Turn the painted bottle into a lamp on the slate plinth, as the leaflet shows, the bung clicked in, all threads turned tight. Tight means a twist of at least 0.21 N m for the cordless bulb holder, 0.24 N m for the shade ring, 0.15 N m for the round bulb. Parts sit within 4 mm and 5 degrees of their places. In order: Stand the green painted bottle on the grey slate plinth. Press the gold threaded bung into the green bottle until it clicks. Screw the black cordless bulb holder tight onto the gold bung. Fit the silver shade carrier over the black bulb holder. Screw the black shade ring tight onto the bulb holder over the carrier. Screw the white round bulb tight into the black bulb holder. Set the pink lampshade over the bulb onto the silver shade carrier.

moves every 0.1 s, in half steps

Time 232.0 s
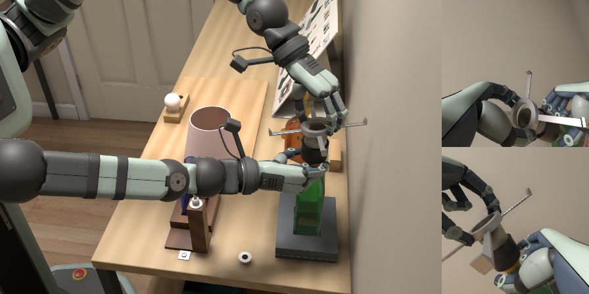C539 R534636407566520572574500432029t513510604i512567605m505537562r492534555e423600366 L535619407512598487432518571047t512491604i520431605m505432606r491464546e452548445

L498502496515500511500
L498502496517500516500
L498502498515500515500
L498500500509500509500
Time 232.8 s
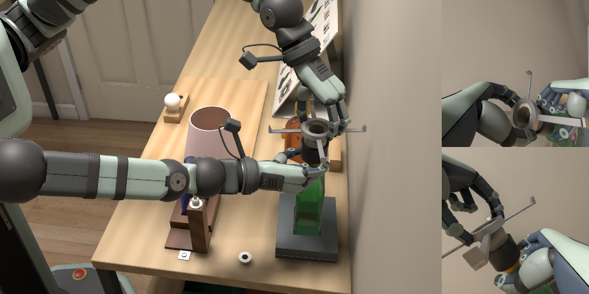C539 R534636407566519572574500432029t513510604i512567605m505537562r492534555e423600366 L535620407500600500431500573047t512491604i520431605m505432606r491464546e455552444

hold
hold
L494500497
Lt502485498m500507498
hold
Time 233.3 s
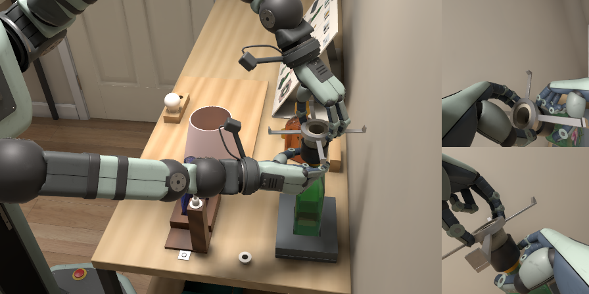C539 R534636407566520572574500432029t513510604i512567605m505537562r492534555e423600366 L535621407500600500431501573047t512491604i520431605m505432605r491464546e454552444

L496496500
hold
L496506500
L496522500
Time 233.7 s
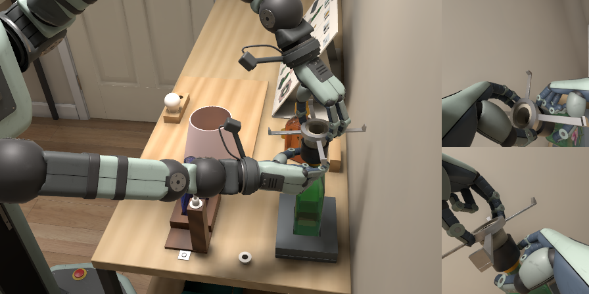C539 R534636407566520572574500432029t513510604i512567605m505537562r492534555e423600366 L535621407501600500431501573047t512491604i520431605m505432605r491464546e455552444

L496528500
L496524500
L496514500
hold
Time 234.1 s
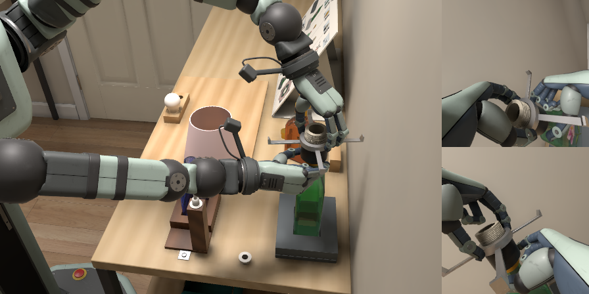C539 R534636407566520572574500432029t513510604i512567605m505537562r492534555e423600366 L535626407500600500431501573047t512491604i520431605m505432605r491464546e456554443

hold
hold
R498498498t500502500i500498500 Lt500488499i500506500m500505499
Rt500505500i500495500 L496502500500498500500t500496500i500502500m500502500
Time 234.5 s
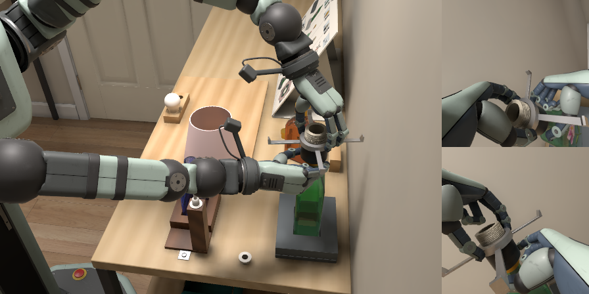C539 R534636407566519572574500432028t513511604i512567605m505537562r492534555e423600366 L535626407500600500431501573047t512491604i520431605m505432605r491464546e456554443

Rt500509500i500492500 L496502500500496500500t500501500i500499500m500499500
Rt500511500i500490500
R496500498t500510500i500490500 L496500498500498500500t500501500i500499500m500499500
Rt501504499i501495499 L496494500500498500500i500499500m500499500
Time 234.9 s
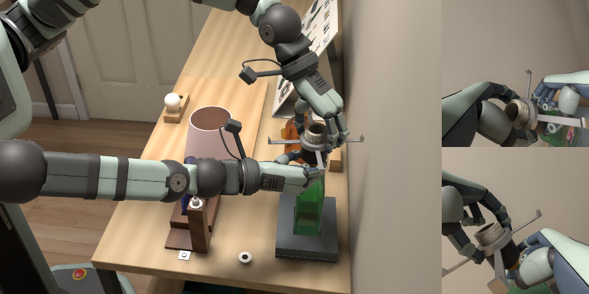C539 R534636407566519572574500432016t512519605i512559606m505537562r492534555e423600366 L535627407500600500430500571051t512493604i520430605m505430605r491464546e455554443

Rt502515496i503485495m500500497r500500498 L496478500t500503500i500497500m500497500
Rt502518494i503482494 L496460500t500506500i500494500m500494500r500501503
Rt501520494i502481494r500500497 L496446500500498500500t500508500i500491500m500491500r500501504
R494498499i502481494m500500497 L493442505500496498500m501492500r500501504
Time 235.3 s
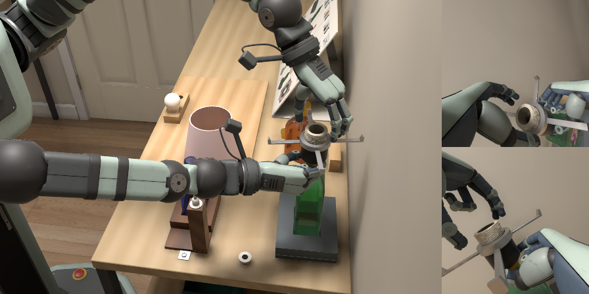C539 R534636407566519572574500432015t513520604i513558605m505537560r492534553e423600366 L535620407500600500429500570062t512499604i520423605m505424605r491465549e454551444

R494500499r500500498 L477454530499492488500r500501505
R494502499m500500497r500500498 L458472560496488476500r500501504
Rt502522493i504479493m500500497r500500498 L446486581493486469500r500501504
Rt502526491i504475491r500500498 L443498591493486467500
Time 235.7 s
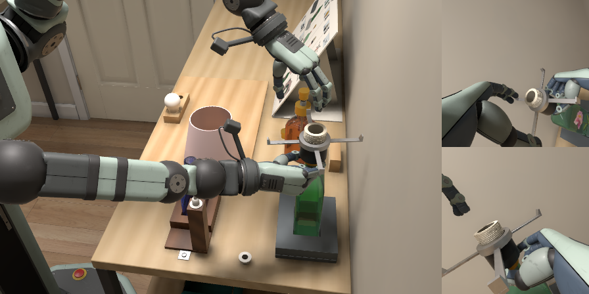C539 R534636407567519572574500432015t513520604i513558605m505537556r492534550e423600366 L527613420518598497425516564070t512502604i520420605m505419605r491466555e441539443

Rt503530489i505471488m500500498r500500498 L443508595493486467500e452468501
R498502498t503533486i506467485m500500498r500501498 L443514595493488467500
Rt504536483i507464482m500501498 L443518593493488471500
Rt505540479i508461478r500501499 L443522593492488479500
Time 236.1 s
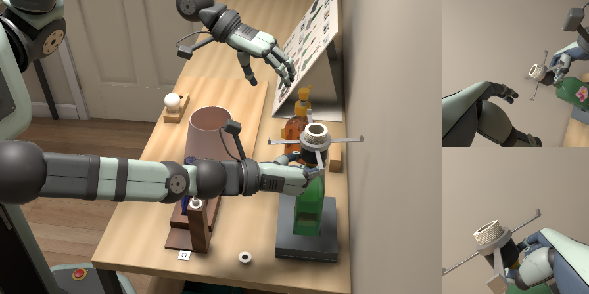C539 R534636407566519572574500432014t513521604i513558605m505537553r492535548e423601366 L516616441540591494425537555070t512502604i520420605m505419605r491467555e433533447

Rr500501499 L445526591491488487500
Rt504539480 L447532589493488493500
L450538588494488501500
L452540584495488508500
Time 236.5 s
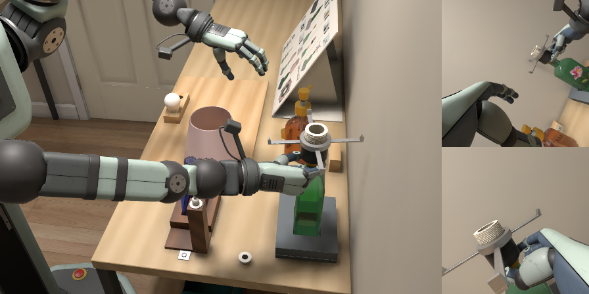C539 R534636407567519572574500432014t513521604i513558605m505538553r492536547e423601366 L507622458544589493422542547070t512502604i520420605m505419605r491467555e437531465

L452544582497488516500e527516557
L454548580498488520500e531520533
L456552578500488524500e529522529
L458556578501488528500e525520533
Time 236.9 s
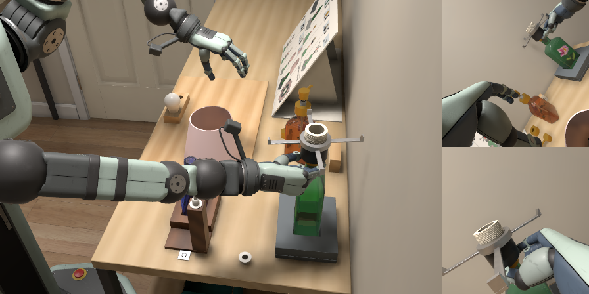C539 R534636407566519572574500432014t513521604i513558605m505538553r492536547e423601366 L496634477530595495412529538070t512502604i520420605m505419605r491467555e442535476

L461558577501488530500
L461560571501488528500
L466564563504486526500
L469568555504486522500
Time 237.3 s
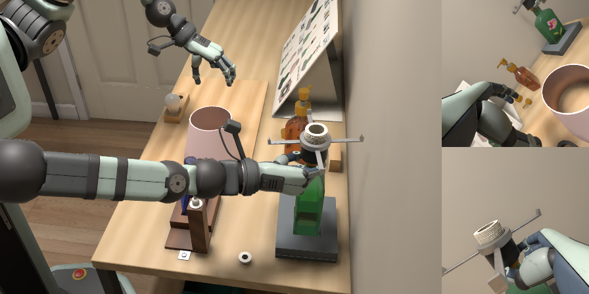C539 R534636407567519572574500432014t513521604i513558605m505538553r492536547e423601366 L488648492510599499405510529070t512502604i520420605m505419605r491467555e448540483

L476572546502488518500
L480574538501488514500
L486576525501488510500e530554541
L491574511501490506500e526554541
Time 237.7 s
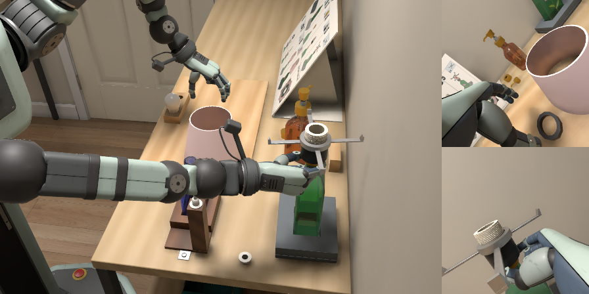C539 R534636407567519572574500432014t513521604i513558605m505538553r492536547e423601366 L484664499500600500402501521070t512502604i520420605m505419605r491467555e455551491

L496564504502492502500e523552530
L498548500500494500500
L498526498500496500500
hold
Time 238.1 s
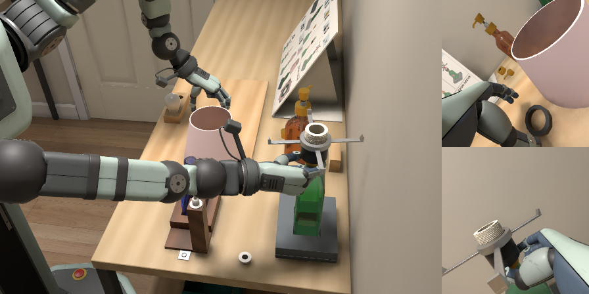C539 R534636407566519572574500432014t513521604i513558605m505538553r492536547e423601366 L484673500500600500401500517070t512502604i520420605m505419605r491467555e459559497

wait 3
L498498500
hold
hold
L498514500
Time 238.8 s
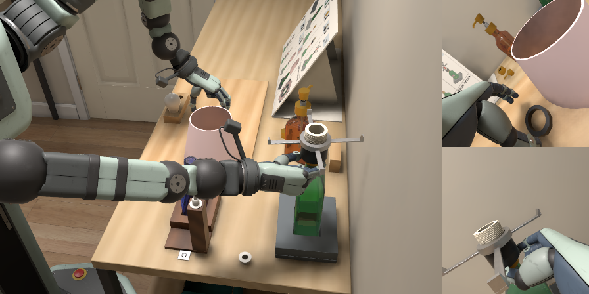C539 R534636407566519572574500432014t513521604i513558605m505538553r492536547e423601366 L484673500500600500401500517070t512502604i520420605m505419605r491467555e459559496

L498532500
L498542502
L500542502
L498534500
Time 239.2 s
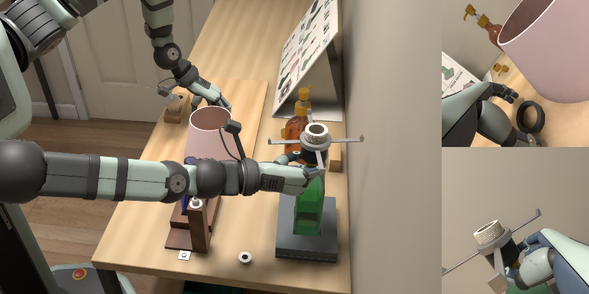C539 R534636407566519572574500432014t513521604i513558605m505538553r492536547e423601366 L484681500500600500401500517070t512502604i520420605m505419605r491467555e461567500

L498524498
L498512498
hold
hold
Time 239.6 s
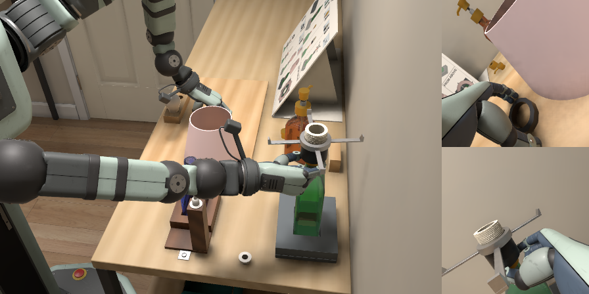C539 R534636407566519572574500432014t513521604i513558605m505538553r492536547e423601366 L484685500500600500401500517070t512502604i520420605m505419605r491467555e461570502

hold
Lt501495500i500504500m500504500
Lt501491500i500507500m500507500
Lt500489500i500510500m500510500
Lt500489500i500510500m500511500
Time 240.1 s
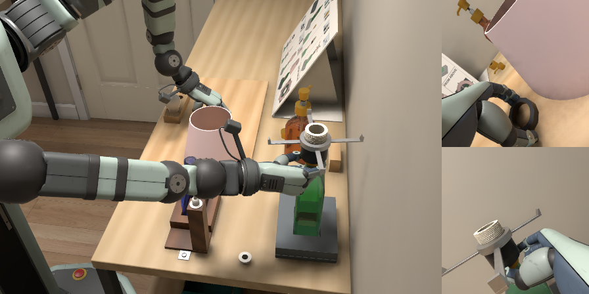C539 R534636407566519572574500432014t513521604i513558605m505538553r492536547e423601366 L484685500500600500401500517052t513493604i520428605m505428605r491467555e461570502

Lt500489500i500511500m500511500
Lt500499500i499500500m499500500
Lt500493500i499501500m500501500r500500499
Lt501487499i499504500m500503499r500500498
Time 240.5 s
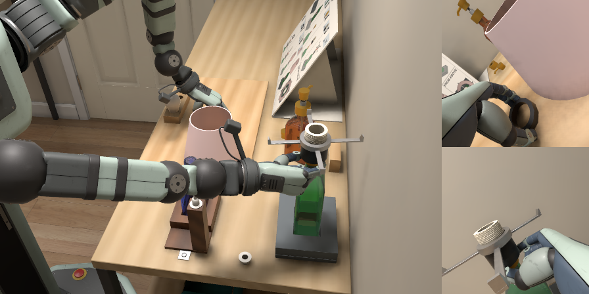C539 R534636407566519572574500432014t513521604i513558605m505538553r492536547e423601366 L484685500500600500401500517050t512492604i520430605m505430606r491467555e461570502

Lt501484498i500507499m500506498r500500497
hold
Lt501485498i499509499m500508498r500500498
Lm500508499r500500498
Lr500500498
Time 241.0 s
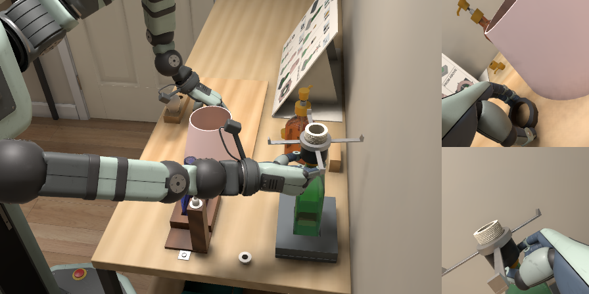C539 R534636407566519572574500432014t513521604i513558605m505538553r492536547e423601366 L484685500500600500401500517047t513490604i520430605m505430605r491466552e461570502

L498496500
L498482500r500499498
L498460500500496498500
L496436498500492498500
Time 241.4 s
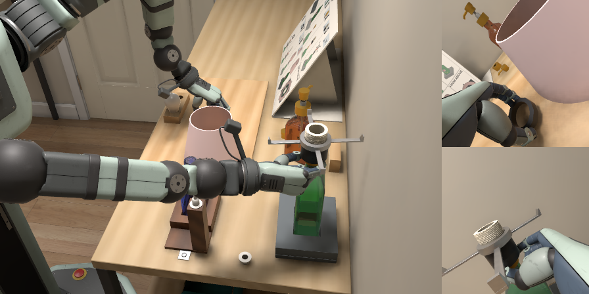C539 R534636407566519572574500432014t513521604i513558605m505538553r492536547e423601366 L484681500500600500401500516047t513490604i520430605m505430605r491466549e461566500

L496418498502488498500r500499498
L496410500502488498500
L498406500502488496500
L503406494500486496500
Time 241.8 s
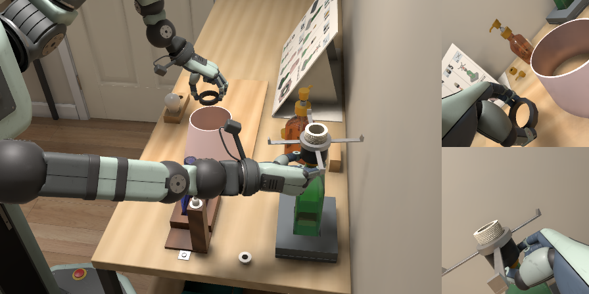C539 R534636407566519572574500432014t513521604i513558605m505538553r492536547e423601366 L484660500502600501400502506047t513490604i520430605m505430605r491465547e455550490

L507408489500484496500
L518410478501484494500
L531414467499484490500
L542422456497484488500
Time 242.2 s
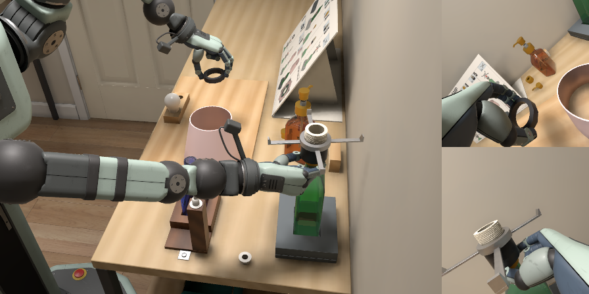C539 R534636407566519572574500432014t513521604i513558605m505538553r492536547e423601366 L490642494508600501401508494047t513490604i520430605m505430605r491465547e445536471

L553432445495482485500
L562442438494482483500t500485498r500499499
L567452432494484481500
L569458428494484481500
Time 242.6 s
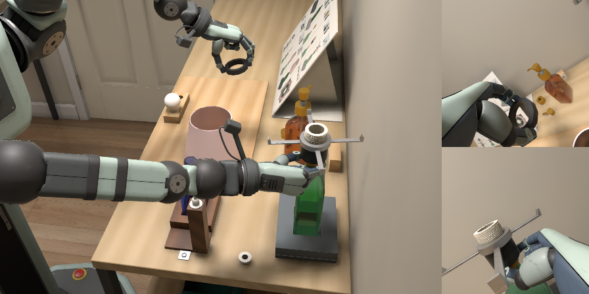C539 R534636407566519572574500432014t513521604i513558605m505538553r492536547e423601366 L504630481520598499404520482047t512490604i520430605m505430605r491464547e438535450

L571460428492484481500
L571462426492486483500e483516444
L569462424491486485500e484502474
L566460422491484485500e489496493
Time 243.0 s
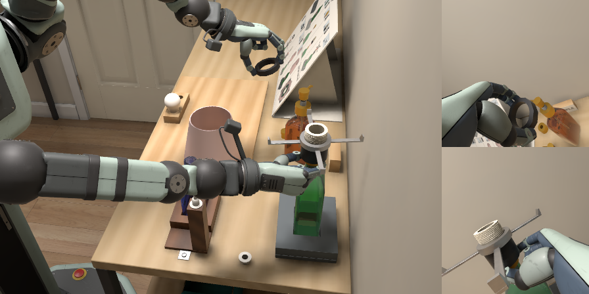C539 R534636407566519572574500432014t513521604i513558605m505538553r492536547e423601366 L520622465532595497409529470047t512490604i520430605m505430605r491464546e434538437

L562462417491482487500e496498500
L556464413493482491500e506502503
L551464406497484494500e512508497
L541468401498484500500e517516488
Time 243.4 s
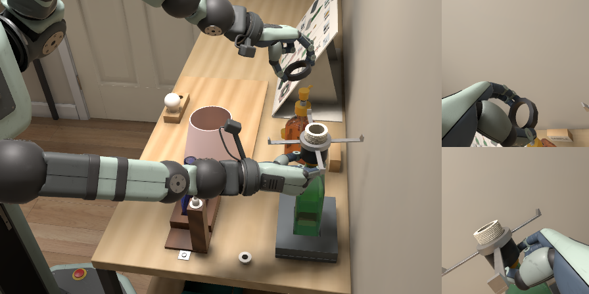C539 R534636407566519572574500432014t513521604i513558605m505538553r492536547e423601366 L533615446537593497415533458047t512490604i520430605m505430605r491464546e434537437

L530474396499482506500e520526478
L516480393503482512500e521536468
L502484392508482517500e524546460
L494490393510482521500e525560448
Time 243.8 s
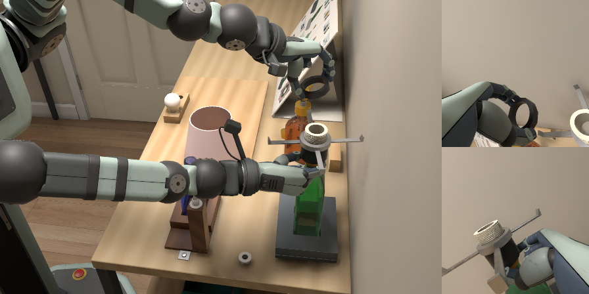C539 R534636407566519572574500432014t513521604i513558605m505538553r492536547e423601366 L536611423527596505419526447047t512490604i520430605m505430605r491464546e438544431

L490498397508482523500
L488512412506484519500
L490526441505488511500
L493526469504492504500
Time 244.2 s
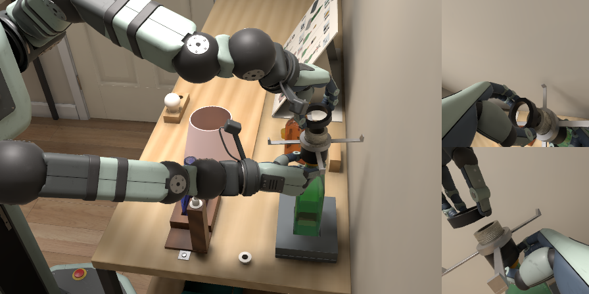C539 R534636407566519572574500432014t513521604i513558605m505538553r492536547e423601367 L534615407515598511422519440047t512490604i520430605m505430605r491464546e442559419

Le517534492
L498500500
hold
L498500502
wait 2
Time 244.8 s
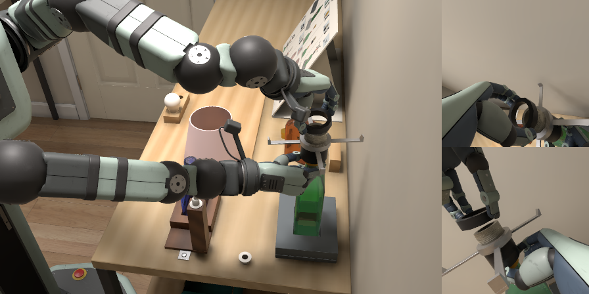C539 R534636407566519572574500432014t513521604i513558605m505538553r492536547e423601366 L534616407515598512423519439047t512490604i520430605m505430605r491464546e443563418

L496500504
hold
hold
hold
L496502498
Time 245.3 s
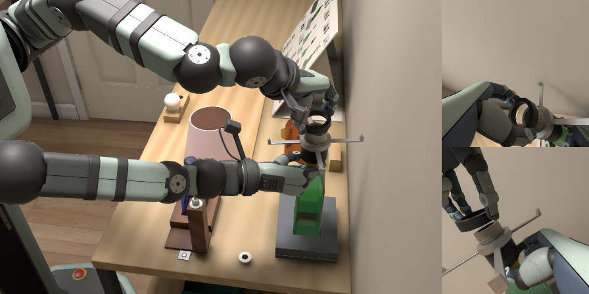C539 R534636407566519572574500432014t513521604i513558605m505538553r492536547e423601366 L534616407515598512423519439047t512490604i520430605m505430605r491464546e443562418

L497506494
L496510496
L496508500
L498506502
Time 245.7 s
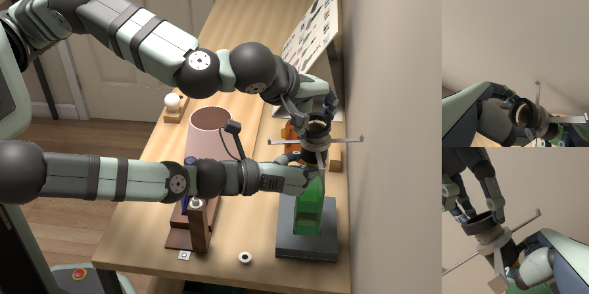C539 R534636407566519572574500432014t513521604i513558605m505538553r492536547e423601366 L534618406515598512423519439047t512490604i520430605m505430605r491464546e443564418

L500504502
L502504504498500502500
L501502506496500504500
L500500504491500509500
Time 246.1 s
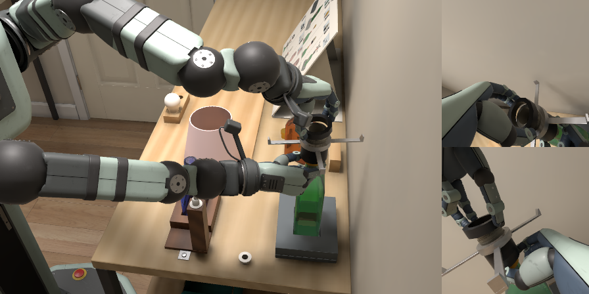C539 R534636407566519572574500432014t513521604i513558605m505538553r492536547e423601366 L534619407513599510423516439047t512490604i520430605m505430605r491464546e444564419

L500500504489500515500
L500502504486500519500
L500504502486500519500
L498502502491500511500
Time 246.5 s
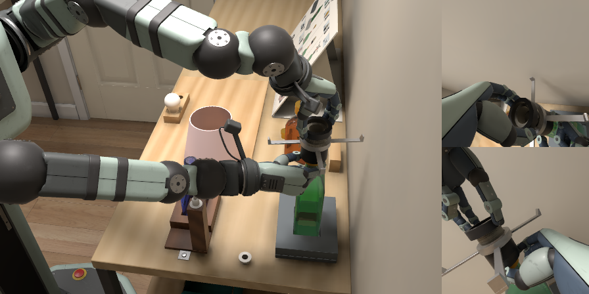C539 R534636407566519572574500432014t513521604i513558605m505538553r492536547e423601366 L535620407500600500422500438047t512490604i520430605m505430605r491464546e448563423

hold
hold
hold
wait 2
L496502500t501481497i499510499m500510498
